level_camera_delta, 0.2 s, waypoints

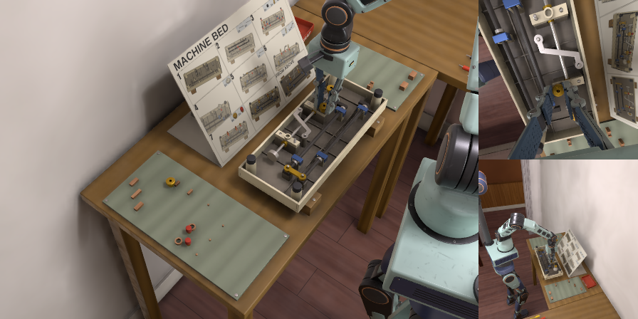R 199 989 930, 0 100 0, -78 0 63, 20. Base. Camera 1093, -1 79 61, 100 1 0

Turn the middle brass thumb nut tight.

R500499500500556499480 B500500500
